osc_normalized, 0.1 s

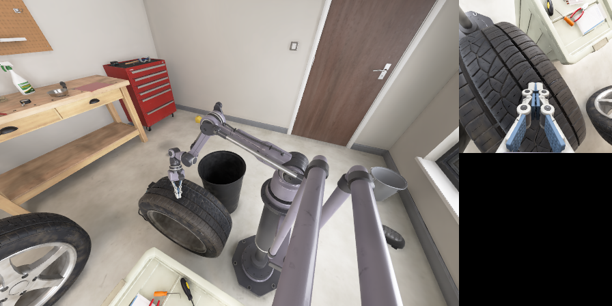R 507 76 675, -22 42 -88, 53 81 25, 0. Camera 37 403 1396, 33 -69 -64, -90 -43 0

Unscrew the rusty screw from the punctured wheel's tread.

[-0.001, 0.001, 0.011, 0.000, 0.000, 0.000, 1.00]
